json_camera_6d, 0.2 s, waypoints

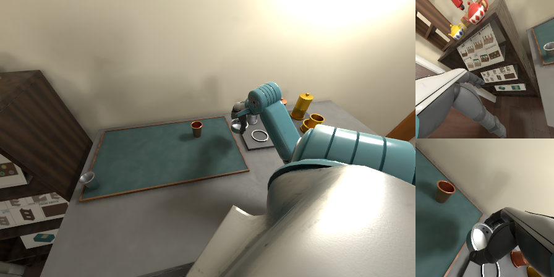R 127 -55 667, 3 68 73, -21 -71 67, 58, tips 16 9 124, 22 82 125, 4 81 125. L -502 230 213, 0 71 71, 79 44 -44, 96, tips 15 12 123, 21 -106 124, 4 -106 125. Base. Head -52 45. Camera 1335, 0 -71 -71
{"right": {"position": [0.127, -0.055, 0.667], "rotation": [-0.977, 0.173, -0.124, -0.212, -0.711, 0.670], "gripper": 0.058, "thumb": [0.016, 0.009, 0.124], "index": [0.022, 0.082, 0.125], "middle": [0.004, 0.081, 0.125]}, "left": {"position": [-0.502, 0.230, 0.213], "rotation": [0.619, -0.557, 0.554, 0.786, 0.438, -0.437], "gripper": 0.096, "thumb": [0.015, 0.012, 0.123], "index": [0.021, -0.106, 0.124], "middle": [0.004, -0.106, 0.125]}, "base": [0.000, 0.000, 0.000], "head": [-0.904, 0.787]}

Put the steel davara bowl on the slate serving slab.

{"right": {"position": [0.181, -0.058, 0.676], "rotation": [-0.991, 0.119, -0.056, -0.126, -0.727, 0.675], "gripper": 0.043, "thumb": [0.017, 0.025, 0.123], "index": [0.021, 0.070, 0.124], "middle": [0.005, 0.073, 0.124]}, "left": {"position": [-0.502, 0.231, 0.213], "rotation": [0.618, -0.557, 0.554, 0.786, 0.438, -0.437], "gripper": 0.096, "thumb": [0.015, 0.012, 0.123], "index": [0.021, -0.106, 0.124], "middle": [0.004, -0.106, 0.125]}, "base": [0.000, 0.000, 0.000], "head": [-0.903, 0.786]}
